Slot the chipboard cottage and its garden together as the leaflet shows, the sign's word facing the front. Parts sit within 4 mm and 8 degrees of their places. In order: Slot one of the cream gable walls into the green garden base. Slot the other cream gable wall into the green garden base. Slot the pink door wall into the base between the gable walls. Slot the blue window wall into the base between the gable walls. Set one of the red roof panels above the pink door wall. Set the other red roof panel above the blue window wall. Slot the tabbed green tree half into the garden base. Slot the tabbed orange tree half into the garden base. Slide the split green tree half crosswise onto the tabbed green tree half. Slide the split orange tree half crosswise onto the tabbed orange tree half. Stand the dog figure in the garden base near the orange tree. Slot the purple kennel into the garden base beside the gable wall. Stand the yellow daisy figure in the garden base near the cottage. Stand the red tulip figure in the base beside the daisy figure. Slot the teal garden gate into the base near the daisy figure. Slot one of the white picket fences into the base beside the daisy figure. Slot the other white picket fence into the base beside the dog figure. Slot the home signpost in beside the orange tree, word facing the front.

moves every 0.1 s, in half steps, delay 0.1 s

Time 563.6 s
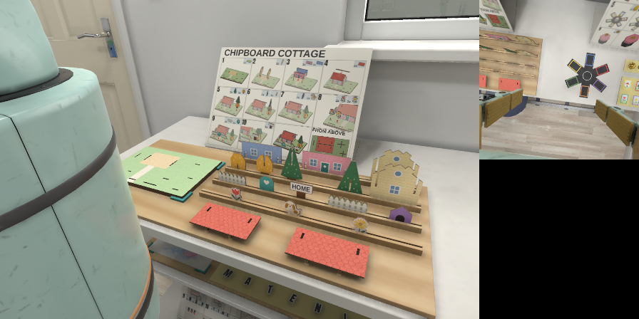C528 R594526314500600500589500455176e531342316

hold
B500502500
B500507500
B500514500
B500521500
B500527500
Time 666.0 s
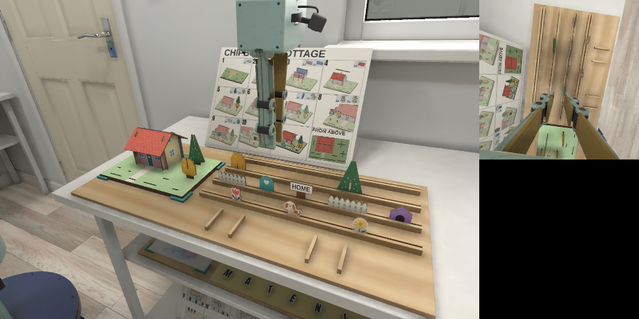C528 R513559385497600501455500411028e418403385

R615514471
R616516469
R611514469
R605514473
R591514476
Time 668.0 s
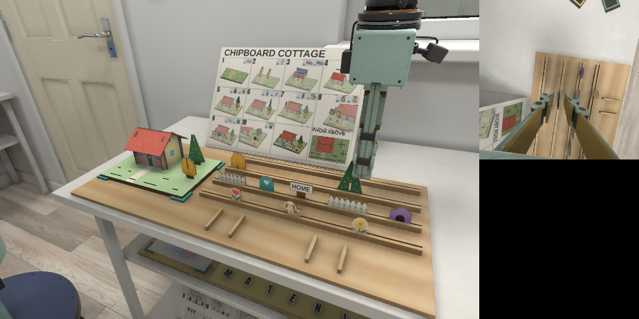C528 R554574374499600500455500411028e445443379

R500532500
R500520500
hold
hold
hold
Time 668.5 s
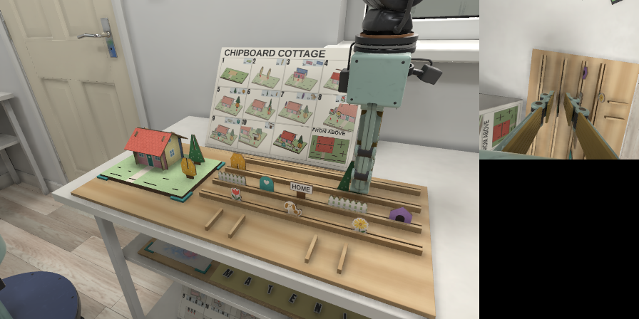C528 R554580374500600500455500411028e447447379

R500500500501500498472
hold
hold
hold
hold
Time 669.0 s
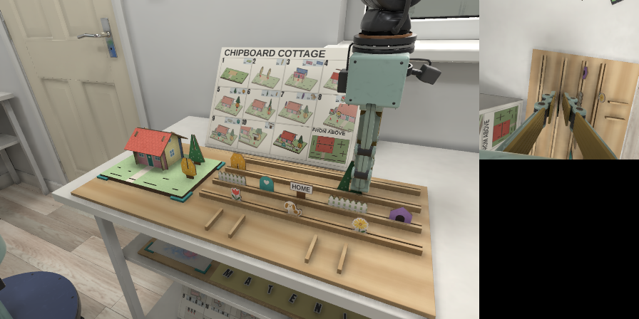C528 R554580374500600501455501411012e447446379

hold
hold
hold
R500486500
R500470500
R496442500500492500500
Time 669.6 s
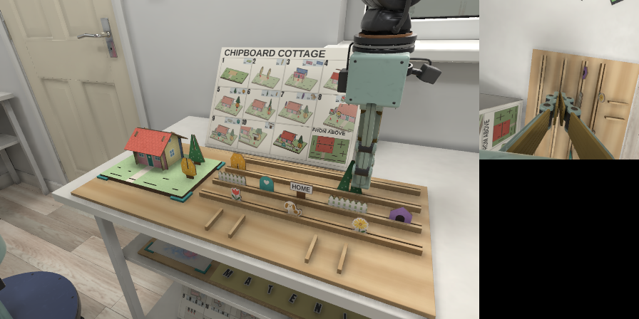C528 R554579374500600501455501411002e446446379

R488424503499484502500
R468418513499474502500
R449430524499468502500
R432444532499464502500
R426454536499462502500
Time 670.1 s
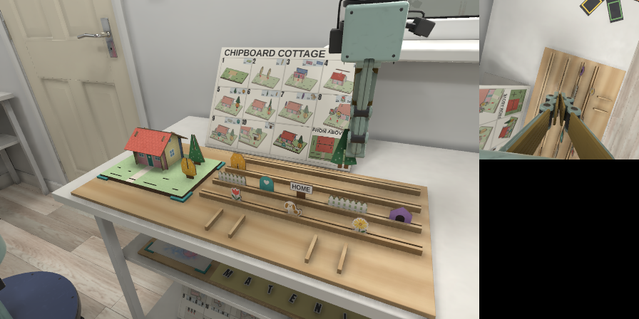C528 R550563376501600500468501405002e438430381

R423460539500462504500
R420464540499462506500
R419468541499462506500
R419470541500462504500
R419472541500462504500
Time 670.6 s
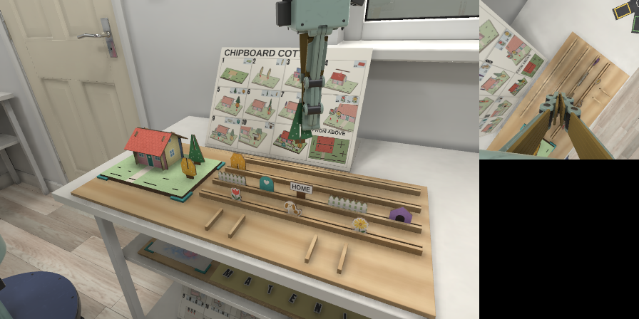C528 R530552385502600500503500400002e423408387

R419472541500462504500
R420472544499464506500
R418474543499464506500
R419476541500462504500
R419478541500462504500
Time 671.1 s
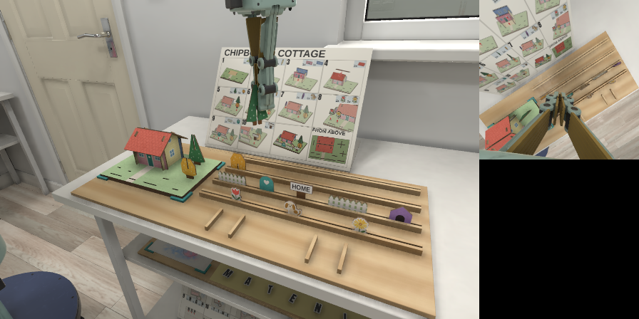C528 R506544398502600499540498408002e407392393

R418478545500462504500
R418482545500462504500
R418486545500462504500
R420494544502462505500
R420512544502462505500
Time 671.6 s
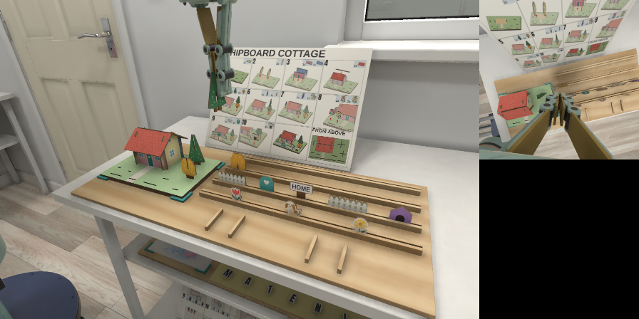C528 R486539408502600499567498426002e391380398

R429532539500464504500
R448556530500470504500
R469568517500476504500
R488560508501486503500
R494542504502494501500
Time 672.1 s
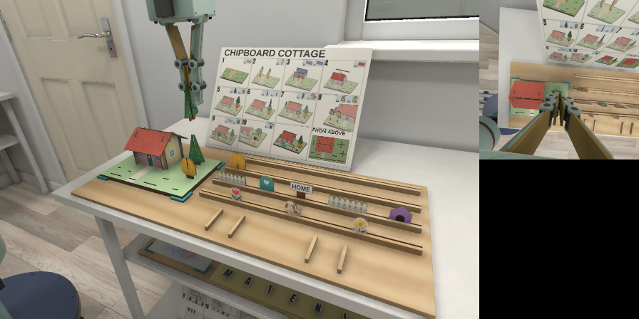C528 R468549418500600499588499452002e388379404

R497518501
hold
hold
hold
hold
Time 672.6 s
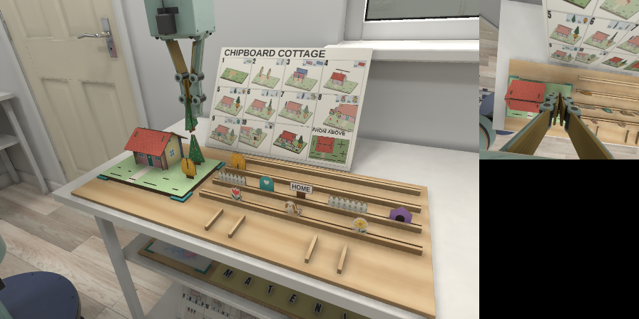C528 R467554418500600500589500455002e391381404

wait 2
R501506498501500503500
R501514498
R501522498
R500526500
R500530500
R499534502
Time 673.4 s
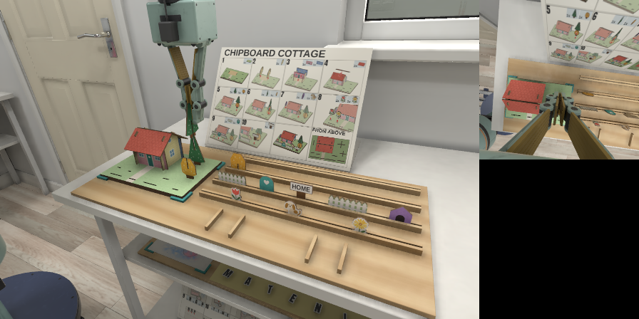C528 R468557418499600500589501455002e394383404

R499534502
R500530500
R500516500
hold
hold
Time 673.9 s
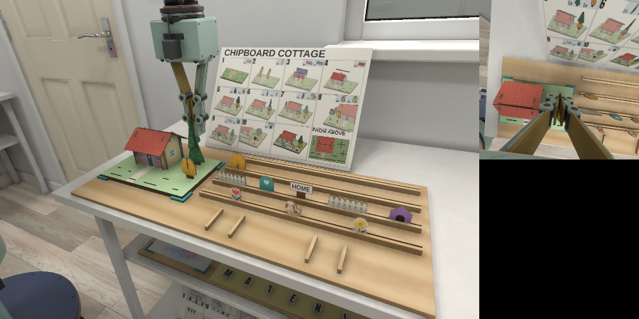C528 R468566418499600500589501455002e399387405

hold
hold
R500502500
R500506500
R500508500
R500510500
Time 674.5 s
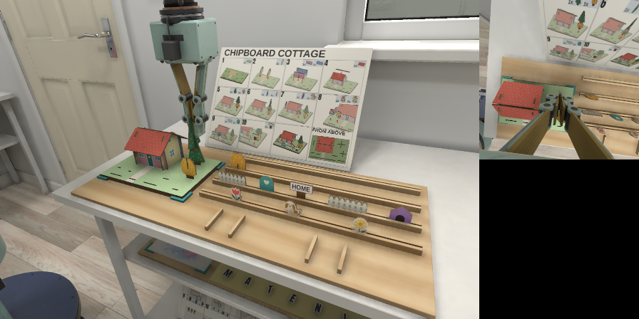C528 R467567418499600500589501455002e399387405

hold
hold
hold
hold
R500510500
R500518500
